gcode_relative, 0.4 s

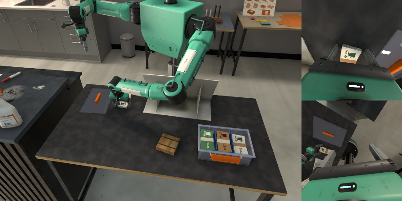R 423 -418 323, 0 -1 -100, -39 -92 1, 110. L 458 -75 16, -19 -11 -98, 54 -84 -1, 85. Base. Camera 1097 734 893, -58 -51 -64, -64 77 -2

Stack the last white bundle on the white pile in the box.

T2 G91 G1 X0.3 Y0.0 Z3.1 A0.0 B0.0 C0.0 S55.9
